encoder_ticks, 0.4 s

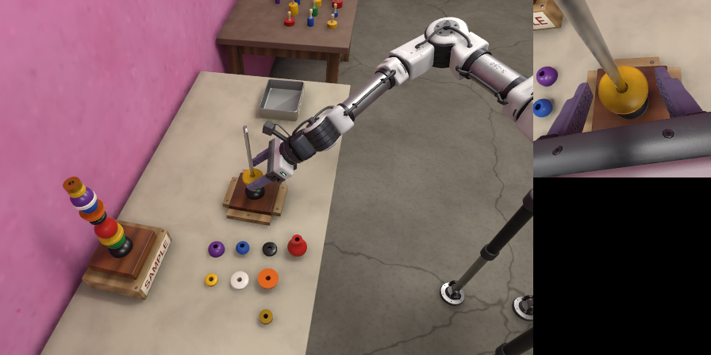R joints 60 93 -106 108 41 -41 -113, 877 -33 846, 76 12 -64, 16 -99 -1, 72. Torso joints 603. Base. Camera 665 562 1612, 18 -60 -78, -98 -20 -7
2726,3107,840,3275,2514,1580,759,72,603,0,0,2048

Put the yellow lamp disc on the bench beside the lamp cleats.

2722,3101,840,3271,2507,1574,765,45,603,0,0,2048
